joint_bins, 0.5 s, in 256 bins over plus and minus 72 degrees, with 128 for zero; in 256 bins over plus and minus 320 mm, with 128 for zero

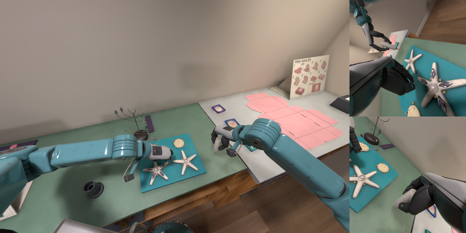R joints 47 38 -48 119 39 -78 30, 477 -126 114, 0 0 -100, 87 49 0, 21, tips 16 28 124, 22 64 126, 4 63 125. L joints 48 52 -71 129 36 -53 1, 395 112 59, 29 7 -96, -32 95 -3, 8, tips 15 -36 124, 21 -58 126, 4 -59 126. Torso joints 292. Base. Head 10 44. Camera 155 15 571, 71 13 -70, 18 -98 0

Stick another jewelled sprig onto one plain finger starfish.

128 128 128 128 128 128 128 16 128 128 128 128 128 128 128 128 128 125 141 131 120 159 143 126 16 128 128 128 128 128 128 128 128 128 128 128 128 128 128 128
